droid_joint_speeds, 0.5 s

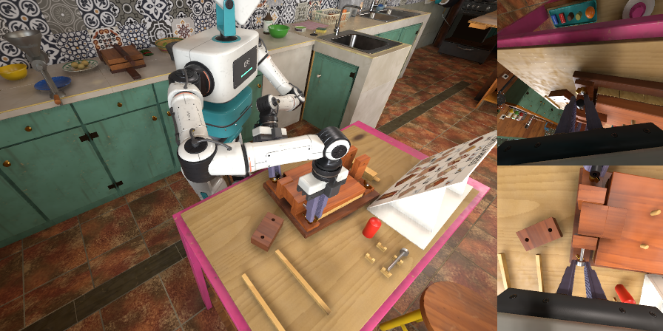R joints 82 53 -79 88 -98 93 -109, 520 -332 95, 4 -3 -100, 60 80 0, 21. L joints 49 3 -79 115 20 -75 71, 355 -208 87, 41 -63 -66, 56 74 -37, 19. Torso joints 385. Base. Camera 505 -794 678, -29 67 -68, 91 41 1

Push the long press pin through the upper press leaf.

[-0.01, 0.03, 0.00, 0.11, 0.00, 0.01, 0.08, 1.00, 0.00, 0.00, 0.00, 0.00, 0.00, 0.00, 0.00, 1.00, 0.000, 0.000, 0.000, 0.000]
